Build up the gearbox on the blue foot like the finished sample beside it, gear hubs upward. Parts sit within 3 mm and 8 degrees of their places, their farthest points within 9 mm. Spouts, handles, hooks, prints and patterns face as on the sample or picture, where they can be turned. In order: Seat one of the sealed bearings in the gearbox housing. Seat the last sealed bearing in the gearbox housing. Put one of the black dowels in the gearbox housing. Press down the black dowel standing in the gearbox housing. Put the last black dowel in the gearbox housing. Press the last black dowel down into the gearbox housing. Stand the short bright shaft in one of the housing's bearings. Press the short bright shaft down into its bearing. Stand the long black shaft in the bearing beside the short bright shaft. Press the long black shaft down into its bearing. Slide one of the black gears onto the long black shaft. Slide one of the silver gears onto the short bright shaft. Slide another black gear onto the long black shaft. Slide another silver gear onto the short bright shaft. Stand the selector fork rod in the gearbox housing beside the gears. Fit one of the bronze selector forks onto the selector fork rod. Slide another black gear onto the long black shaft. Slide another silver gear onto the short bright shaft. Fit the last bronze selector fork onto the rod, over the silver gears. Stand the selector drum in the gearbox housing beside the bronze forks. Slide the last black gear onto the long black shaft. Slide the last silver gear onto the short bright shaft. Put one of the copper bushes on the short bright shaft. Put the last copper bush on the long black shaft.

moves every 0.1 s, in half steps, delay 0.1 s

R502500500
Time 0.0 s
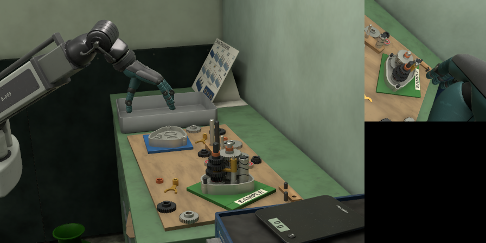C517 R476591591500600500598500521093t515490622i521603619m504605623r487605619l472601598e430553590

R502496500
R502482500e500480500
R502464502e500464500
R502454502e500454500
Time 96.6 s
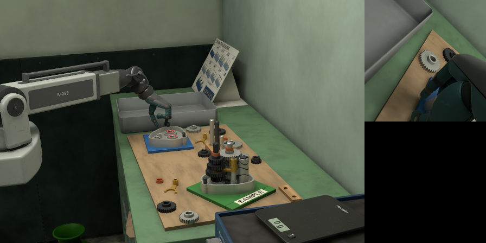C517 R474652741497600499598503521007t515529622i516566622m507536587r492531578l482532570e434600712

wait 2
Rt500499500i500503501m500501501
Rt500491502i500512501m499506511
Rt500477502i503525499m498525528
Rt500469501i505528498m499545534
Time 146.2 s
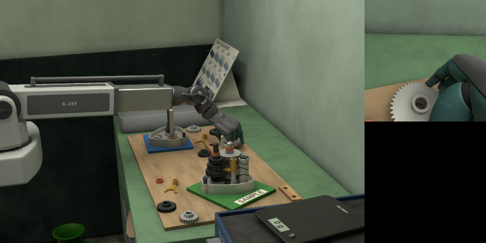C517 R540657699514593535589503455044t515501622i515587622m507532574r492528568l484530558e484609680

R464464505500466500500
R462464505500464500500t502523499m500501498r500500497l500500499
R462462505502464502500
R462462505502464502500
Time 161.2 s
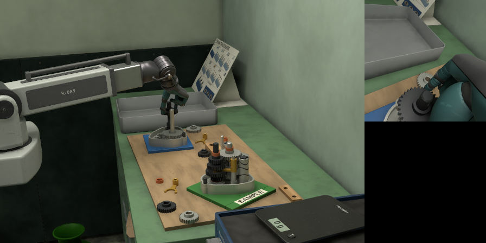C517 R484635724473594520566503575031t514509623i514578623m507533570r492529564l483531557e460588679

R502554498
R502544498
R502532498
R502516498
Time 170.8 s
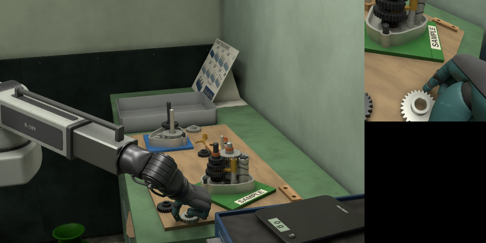C517 R501661566486593535595503532034t516508622i516579623m506536586r491531579l482532570e463612550

Rt500521497i501481498m500498496l501499496
Rt501519497i502478497m500498496r500499496l502499496
Rt501516497i501478497m500498496r500499496l502499496
Rm500498496r500499496l501500496
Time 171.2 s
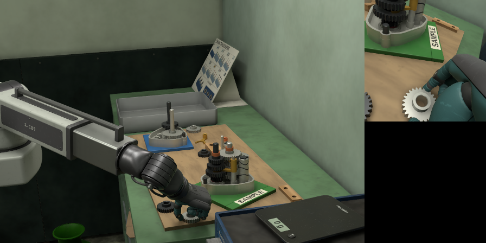C517 R501661566486593535595502532022t515518621i516576623m506534583r491530575l483531566e463612550

Rt501515497m500499496r500499496l501499496
Rt501517496i502476496m500499496r500499496l501499496
Rt501519496i502474496m500499496r500499496l501500496
R498494502i502474495m501499496r500499496l500500497
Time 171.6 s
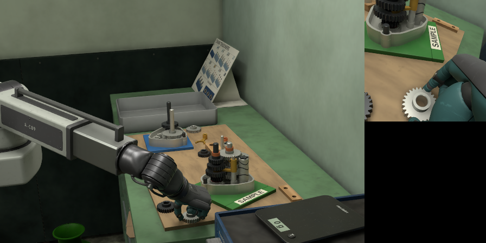C517 R501661566486593535595503532021t515519622i515576623m506533578r492529571l484530561e463612550

R498476506m501499496r500499496
R500466522t501518496i503479496m500499496r500500496l500500498
R499470542500496500500t500513497i502487498m500500496r500500496
R497476566500494500500t501512498i502489499
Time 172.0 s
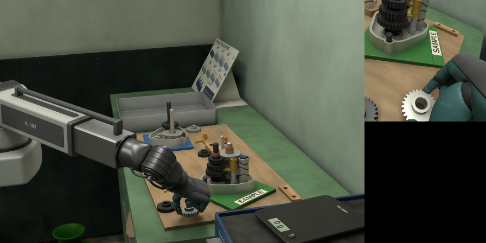C517 R501657569485593534595503532021t515516622i515573623m507532573r492528567l483530557e463609552

R496476587500494500500t501515497i502486498m500501498r500500497
R495474599500494500500t501518496i502484498
R495474601500494500500t501519496i502481497
R496474603502494502500t502521495i503479496r500501498
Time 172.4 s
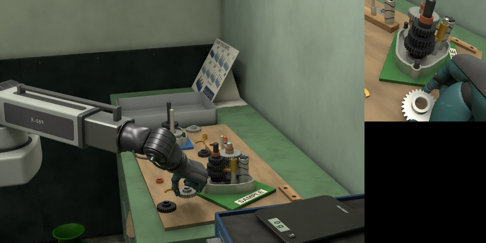C517 R499651588484593533593503537022t514516622i515574623m507532570r492528565l483531556e462604567

R496474603502494500500t502523495i503477496
R496474603502492500500
R495474601502492500500r500500498
R497474600502494500500t502523494
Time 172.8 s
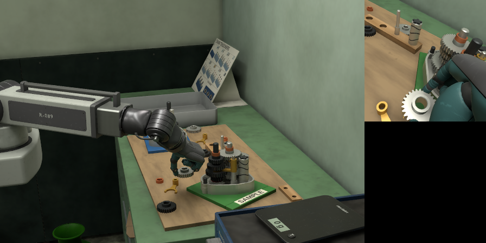C517 R498646610481593532591504542021t514517622i516574623m507533570r492529565l483531556e460599585

R496474603500494500500
R496476603500494500500
R495474601502494500500
R495474601502492500500
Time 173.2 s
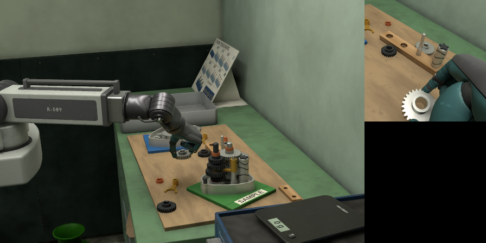C517 R496640633480593531589504546021t514517622i516574623m507533570r492529564l483531556e459595603

R495474601502492500500
R496474603502494500500
R496474603502494500500
R496474603502494500500
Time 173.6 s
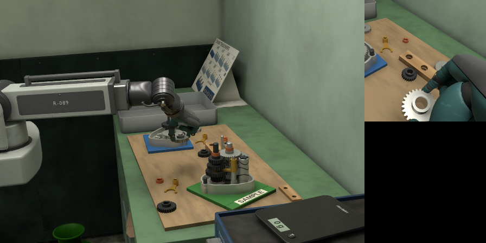C517 R495635655479593530586503551021t514517622i516574623m507533570r492529564l483531556e459590620

R497474600502494500500
R497474600502494500500
R495474601502492500500
R495474599502492500500
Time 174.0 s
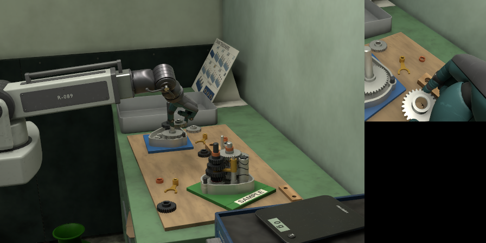C517 R493629678477593529583503555021t514517622i516574623m507533570r492529564l483531556e460586638

R497476596502494502500
R498480584500496502500
R499482562502496500500
R499488538
